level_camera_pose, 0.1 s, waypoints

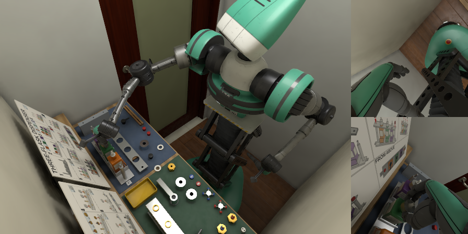R -334 842 572, -2 100 -1, -64 0 77, 23, tips 15 28 124, 24 66 125, 5 66 125, -10 41 57, -22 41 52. L 411 1012 568, -25 56 79, -64 -71 30, 96, tips 15 12 123, 21 -106 124, 4 -106 125, -13 -107 122, -28 -104 102. Base. Camera 1846, 0 76 66, 100 0 0
R416711393498600499436500577023t500500500i500500500m500500500r500500500l500500500 L603753392475556579436429530096t500500500i500500500m500500500r500500500l500500500 B500500500

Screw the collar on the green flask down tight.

R417711393499600500435499576024t500499500i500501500m500501500r500499500l501499501 L603753392474556579437429530096 B500501500
